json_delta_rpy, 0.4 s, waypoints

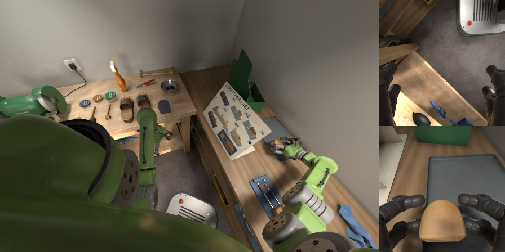R 655 -355 856, 65 51 -56, 62 -79 0, 42, tips 18 -29 131, 18 29 131, -18 35 128, -18 -34 128. L 351 298 920, 5 -6 -100, -99 9 -5, 126, tips 18 74 147, 18 -74 147, -18 -74 147, -18 74 147. Base. Camera 99 25 1589, 52 21 -83, 37 -93 0

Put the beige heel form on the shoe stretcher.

{"right": {"position": {"x": -0.1, "y": -0.1, "z": 15.3}, "thumb": {"thumb_x": 0.0, "thumb_y": 0.0, "thumb_z": -0.5}, "index": {"index_x": 0.0, "index_y": 0.2, "index_z": -0.1}, "middle": {"middle_x": 0.0, "middle_y": -17.1, "middle_z": -3.0}, "ring": {"ring_x": 0.0, "ring_y": 17.1, "ring_z": -2.4}}, "left": {"position": {"x": 0.2, "y": 0.1, "z": -0.1}}, "base": {"forward": 0.1, "left": 0.0, "turn_left": 0.0}}
